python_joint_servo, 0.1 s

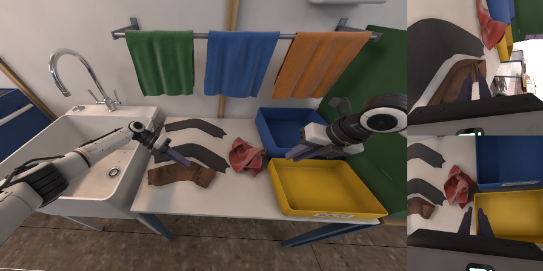R joints 83 78 -84 122 81 -74 59, 441 -320 961, 29 11 -95, -22 -96 -17, 18. L joints 57 29 -70 54 122 -78 -15, 495 78 833, -25 -78 -57, -26 -51 82, 16. Torso joints 389. Base. Head 0 45. Camera 152 0 1360, 71 0 -71, 0 -100 0
right.servo_j([1.455, 1.359, -1.465, 2.122, 1.415, -1.288, 1.030])
right.gripper.move(0.018)
left.servo_j([0.988, 0.506, -1.219, 0.941, 2.125, -1.354, -0.259])
left.gripper.move(0.016)
torso.move(0.389)
base.move(0.000, 0.000, 0.000)
head.move(0.000, 0.787)

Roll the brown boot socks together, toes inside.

right.servo_j([1.455, 1.359, -1.465, 2.122, 1.416, -1.289, 1.029])
left.servo_j([1.047, 0.605, -1.291, 1.176, 2.043, -1.227, -0.071])
head.move(0.002, 0.787)
